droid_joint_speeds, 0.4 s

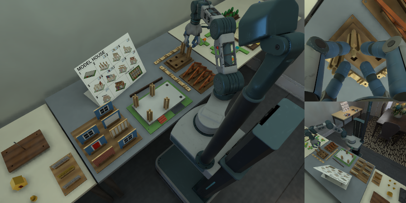R joints 71 -45 38 68 -2 74 -115, 538 -365 960, -1 1 -100, 0 100 1, 32, tips 0 -25 158, 25 0 157, 0 25 157, -25 0 157. Torso joints 572. Base. Camera -113 533 1819, 43 -36 -82, -64 -76 0

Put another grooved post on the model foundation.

[0.02, -0.02, 0.08, 0.07, 0.00, -0.16, -0.01, 0.80, 0.000, 0.000, 0.000, 0.000, 0.000, 0.000, 0.000, 0.000, 0.000, 0.000, 0.000, 0.000, 0.000, 0.000, 0.000, 0.000]
